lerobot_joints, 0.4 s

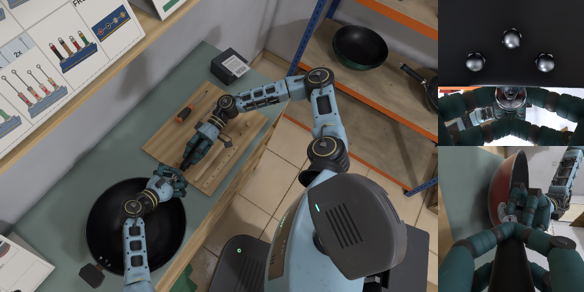R joints 56 79 -82 105 -14 44 73, 450 -190 130, 25 93 -29, 7 28 96, 0, tips 20 -2 128, 19 5 129, -19 2 128, -19 -3 128. L joints 74 17 -96 70 -27 47 -1, 465 -136 114, -24 -90 -37, 97 -26 0, 20, tips 19 18 108, 19 -18 108, -19 -5 106, -19 5 106. Torso joints 725. Base. Camera 275 225 1090, 9 -46 -88, -93 -36 9
{"right_j1.pos": 55.7, "right_j2.pos": 79.4, "right_j3.pos": -82.4, "right_j4.pos": 105.5, "right_j5.pos": -14.1, "right_j6.pos": 44.0, "right_j7.pos": 73.4, "right_grip.pos": 0, "right_thumb_x.pos": 20.4, "right_thumb_y.pos": -1.9, "right_thumb_z.pos": 127.6, "right_index_x.pos": 18.6, "right_index_y.pos": 5.5, "right_index_z.pos": 128.7, "right_middle_x.pos": -18.6, "right_middle_y.pos": 2.0, "right_middle_z.pos": 127.5, "right_ring_x.pos": -18.6, "right_ring_y.pos": -3.3, "right_ring_z.pos": 128.0, "left_j1.pos": 73.5, "left_j2.pos": 16.6, "left_j3.pos": -96.1, "left_j4.pos": 69.8, "left_j5.pos": -27.2, "left_j6.pos": 47.2, "left_j7.pos": -1.1, "left_grip.pos": 18, "left_thumb_x.pos": 18.6, "left_thumb_y.pos": 17.8, "left_thumb_z.pos": 107.6, "left_index_x.pos": 18.6, "left_index_y.pos": -18.4, "left_index_z.pos": 108.0, "left_middle_x.pos": -18.6, "left_middle_y.pos": -4.7, "left_middle_z.pos": 106.4, "left_ring_x.pos": -18.6, "left_ring_y.pos": 4.6, "left_ring_z.pos": 106.1, "t1.pos": 725.1, "forward.pos": 0.0, "left.pos": 0.0, "turn_left.pos": 0.0}

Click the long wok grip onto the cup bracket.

{"right_j1.pos": 58.0, "right_j2.pos": 73.5, "right_j3.pos": -83.0, "right_j4.pos": 99.9, "right_j5.pos": -18.1, "right_j6.pos": 49.3, "right_j7.pos": 77.8, "right_grip.pos": 0, "right_thumb_x.pos": 18.1, "right_thumb_y.pos": 19.5, "right_thumb_z.pos": 113.1, "right_index_x.pos": 18.6, "right_index_y.pos": -29.5, "right_index_z.pos": 99.7, "right_middle_x.pos": -18.6, "right_middle_y.pos": -28.5, "right_middle_z.pos": 101.0, "right_ring_x.pos": -18.6, "right_ring_y.pos": 29.6, "right_ring_z.pos": 101.0, "left_j1.pos": 73.6, "left_j2.pos": 16.7, "left_j3.pos": -96.2, "left_j4.pos": 69.9, "left_j5.pos": -27.3, "left_j6.pos": 47.2, "left_j7.pos": -1.1, "left_grip.pos": 5, "left_thumb_x.pos": 18.6, "left_thumb_y.pos": 3.9, "left_thumb_z.pos": 97.9, "left_index_x.pos": 18.6, "left_index_y.pos": 2.1, "left_index_z.pos": 90.5, "left_middle_x.pos": -18.6, "left_middle_y.pos": 11.5, "left_middle_z.pos": 89.7, "left_ring_x.pos": -18.6, "left_ring_y.pos": -11.3, "left_ring_z.pos": 91.2, "t1.pos": 725.2, "forward.pos": 0.0, "left.pos": 0.0, "turn_left.pos": 0.0}
